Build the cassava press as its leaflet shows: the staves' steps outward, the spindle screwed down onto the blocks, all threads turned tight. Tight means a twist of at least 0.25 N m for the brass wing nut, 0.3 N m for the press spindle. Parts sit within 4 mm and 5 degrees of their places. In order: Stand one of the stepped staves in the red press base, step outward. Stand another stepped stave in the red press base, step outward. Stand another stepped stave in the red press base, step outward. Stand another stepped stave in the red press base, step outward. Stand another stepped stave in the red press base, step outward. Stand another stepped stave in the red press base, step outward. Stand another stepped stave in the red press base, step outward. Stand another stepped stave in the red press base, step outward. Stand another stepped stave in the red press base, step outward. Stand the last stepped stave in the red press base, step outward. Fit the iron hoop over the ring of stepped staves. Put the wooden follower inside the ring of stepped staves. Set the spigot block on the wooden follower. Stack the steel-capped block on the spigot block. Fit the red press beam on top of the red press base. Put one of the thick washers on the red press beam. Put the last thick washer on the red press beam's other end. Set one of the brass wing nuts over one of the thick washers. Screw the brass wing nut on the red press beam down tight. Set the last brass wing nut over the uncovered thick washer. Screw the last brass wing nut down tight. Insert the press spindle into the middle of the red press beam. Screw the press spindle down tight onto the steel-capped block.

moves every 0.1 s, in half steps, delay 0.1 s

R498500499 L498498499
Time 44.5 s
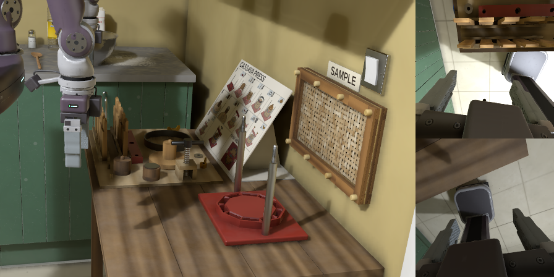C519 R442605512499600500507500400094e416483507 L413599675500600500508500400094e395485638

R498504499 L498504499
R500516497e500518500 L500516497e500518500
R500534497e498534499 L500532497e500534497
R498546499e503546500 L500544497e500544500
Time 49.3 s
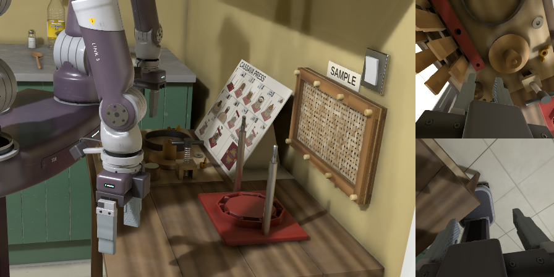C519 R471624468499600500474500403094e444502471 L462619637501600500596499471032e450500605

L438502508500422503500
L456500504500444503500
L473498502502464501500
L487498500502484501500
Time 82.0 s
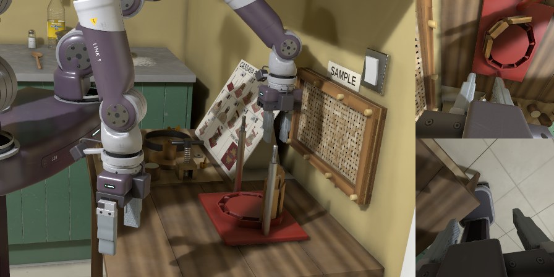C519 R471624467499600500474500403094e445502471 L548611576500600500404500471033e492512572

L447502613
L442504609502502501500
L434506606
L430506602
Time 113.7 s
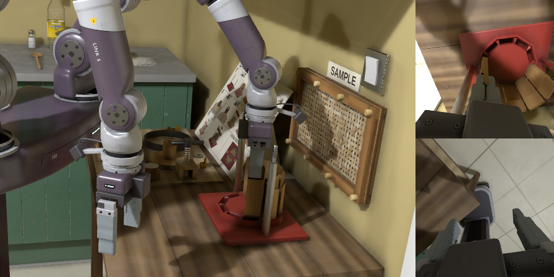C519 R471624467499600500474500403094e445502471 L535621542500600500504500600007e489512553

L498508503
L497508500
L497506500
L497506500
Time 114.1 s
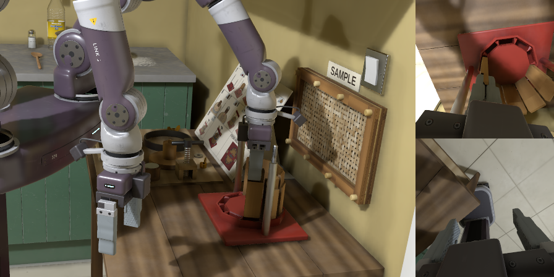C519 R471624467499600500474500403094e445502471 L535623542500600500504500600007e490513553

L498508499
L500508500
L499508502
L497508500
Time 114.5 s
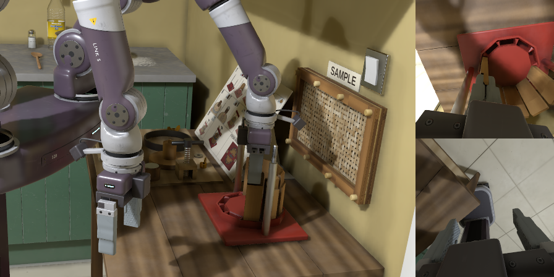C519 R471624467499600500474500403094e445502471 L535625542500600500504500600007e491515553

L497508500
L497508500
L498508499
L498506499499500502500
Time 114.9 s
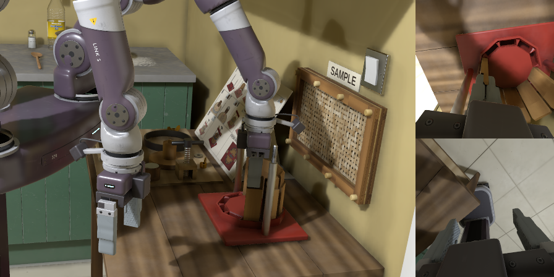C519 R471624467499600500474500403094e445502471 L535628542500600500504500600007e492516553

L499504502
hold
L497500500
hold
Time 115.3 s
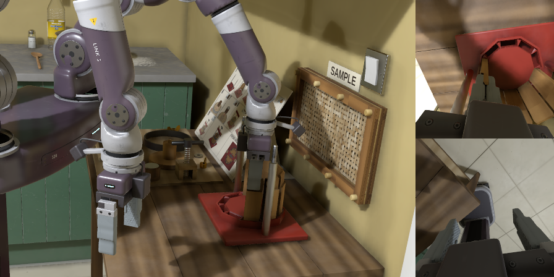C519 R471624467499600500474500403094e445502471 L535629542499600500504501600007e492517553

hold
L497500500500500500523
hold
hold
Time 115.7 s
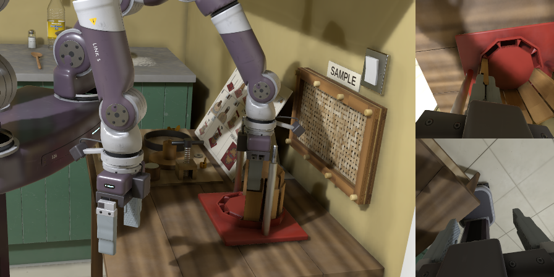C519 R471624467499600500474500403094e445502471 L535629542500600500503500600012e492517553

hold
L498490499
L498476499
L499460502
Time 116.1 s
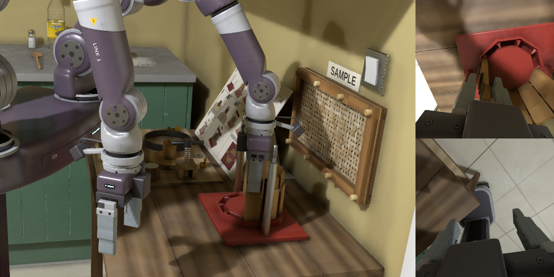C519 R471624467499600500474500403094e445502471 L535628542499600500503500600030e492517553

L499442502
L500440513500496500503
L506448535500490500500
L513456563500482500500
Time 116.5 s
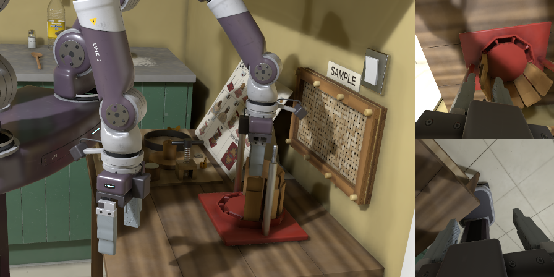C519 R471624467499600500474500403094e445502471 L535618543500600500502500600033e488510555

L519462587500476500500
L518464605500470500500
L514466614502468501500
L506474618502466501500
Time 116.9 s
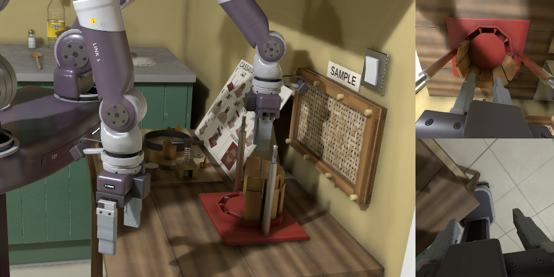C519 R471624467499600500474500403094e445502471 L540609561500600499485501599033e486506565

L497484619502462501500
L490496618503462500500
L480504618503462500500
L469510617503462500500
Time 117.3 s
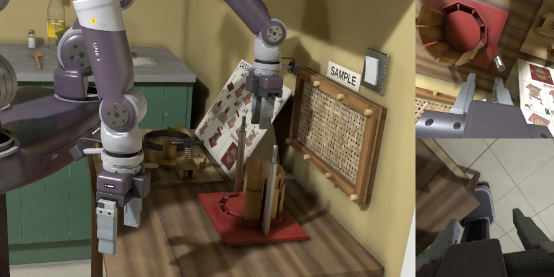C519 R471624467499600500474500403094e445502471 L540605587500600499458501591033e485506577

L459510612503464500500
L446510607502468501500
L434510600502470501500
L426512594503474500500
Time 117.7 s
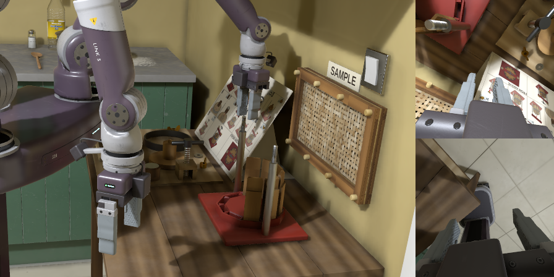C519 R471624468499600500474500403094e445502471 L532608612500600498435501576033e482507590

L418512588503476500500
L413510584502476501500
L409510579502474501500
L406510577502470501500
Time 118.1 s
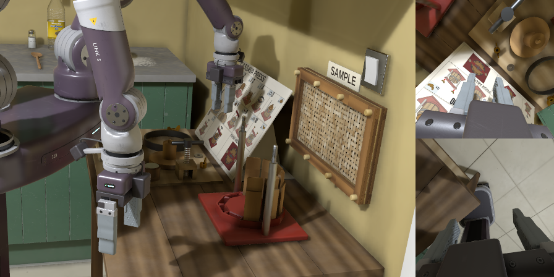C519 R471624468499600500474500403094e445502471 L516610633501600499422501562033e474507601

L403510574503468502500
L401510570503468502500
L399512566502466501500
L395512561502466501500
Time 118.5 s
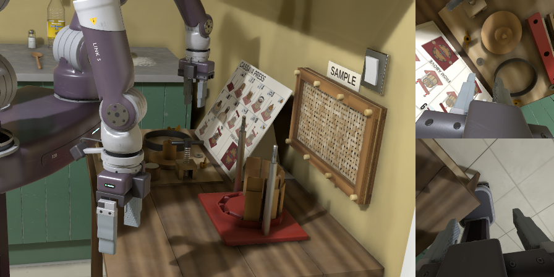C519 R471624468499600500474500403094e445502471 L495613650501600499409501542033e465507610

L392510559502466501500
L392510556502466501500
L392510556502466501500
L392512553502466504500
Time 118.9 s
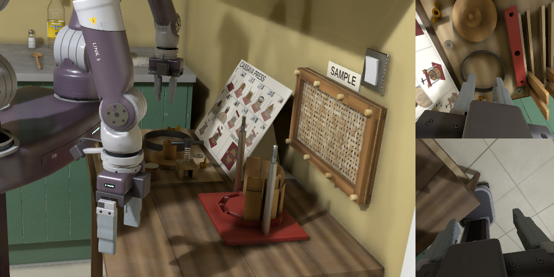C519 R471624468499600500474500403094e445502471 L473616664501600499401502516033e453509618

L391512550502464504500
L398510545502462501500
L411508540502464501500
L430506532502472501500
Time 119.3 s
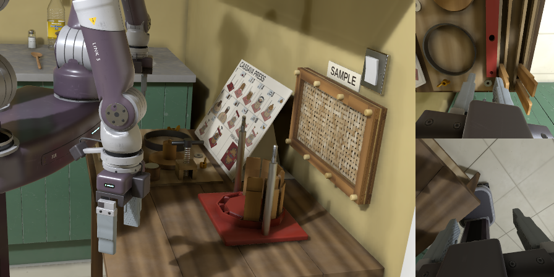C519 R471624468499600500474500403094e445502471 L450618675501600499401501489033e442513625

L451504521500480503500
L474502511500488503500
L490500503
hold
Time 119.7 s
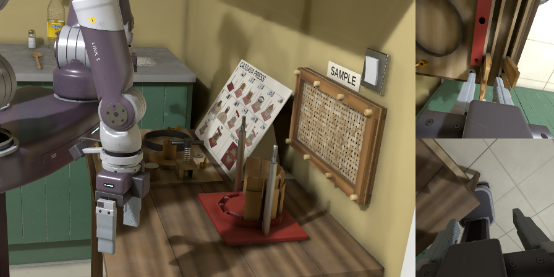C519 R471624468499600500474500403094e445502471 L439620681501600499404501473033e436516629

hold
hold
L500498500
L500500500
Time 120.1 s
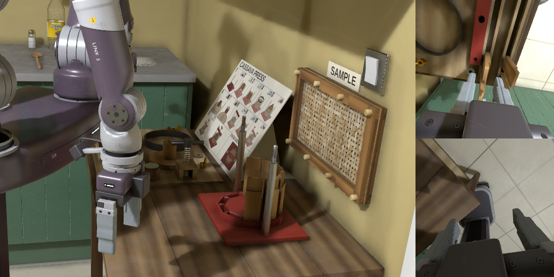C519 R471624468499600500474500403094e445502471 L438620681500600500404500473033e436516629

L500508497
L498520496503500500500
L497532498
L498540499
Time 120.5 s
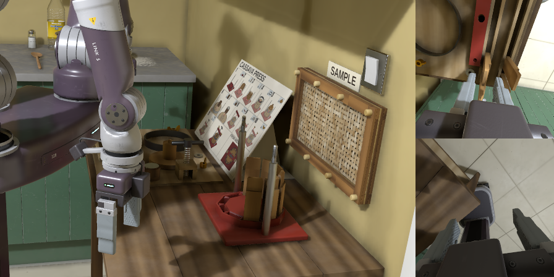C519 R471624468499600500474500403094e445502471 L438623681500600501404501473033e436517629

L501534498
L501524498
L500512497
L500504497500500500467
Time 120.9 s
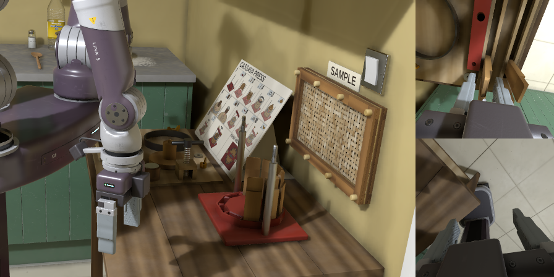C519 R471624468499600500474500403094e445502471 L438630681500600500404500473033e436522632

hold
hold
hold
L498496499
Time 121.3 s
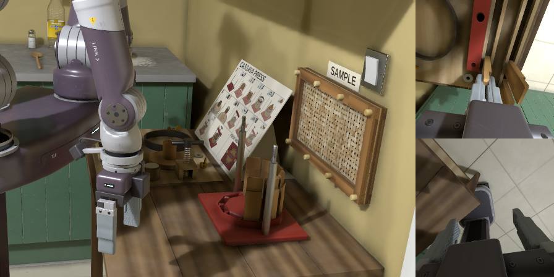C519 R471624468499600500474500403094e445502471 L438631681500600500404500473007e436522633

L498484499
L500468497
L501450496
L504438491500498500500
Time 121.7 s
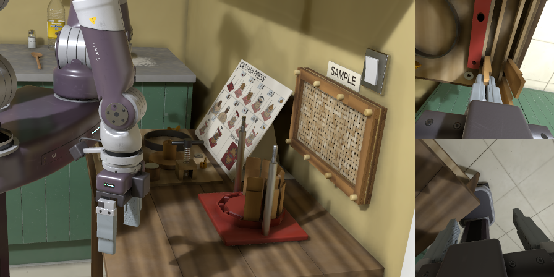C519 R471624468499600500474500403094e445502471 L438626681500600501404501473007e436520631

L518446473500492500500
L533460450500484500500
L550468428499478502500
L562472409497478500500
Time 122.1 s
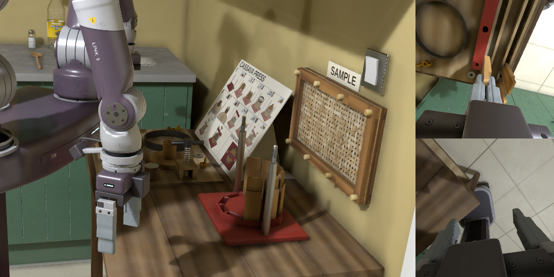C519 R471624468499600500474500403094e445502471 L443615673500600502407501464007e438510624

L565474401498484499500
L565474399498488499500
L565474399
L563474397497498498500
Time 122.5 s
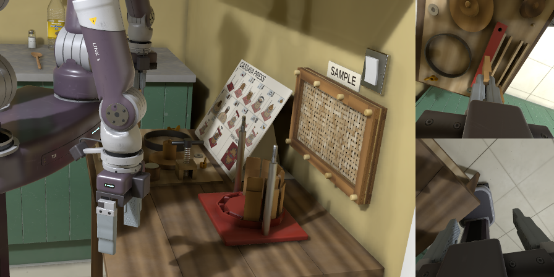C519 R471624468499600500474500403094e445502471 L457610652499600502411500454007e444500609

L560474398497496498500
L557474395
L554474393497494498500
L553476392497492498500
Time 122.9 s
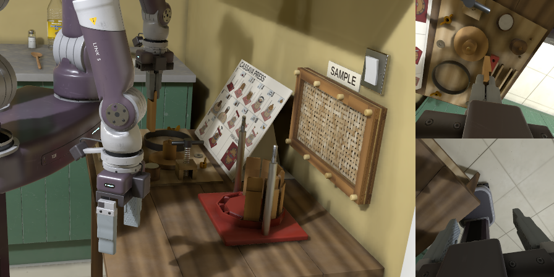C519 R471624468499600500474500403094e445502471 L470604629499600502413501451007e447493593

L549484396496492499500e500482447
L544492400496492499500
L544504400497490498500
L542516396497490498500
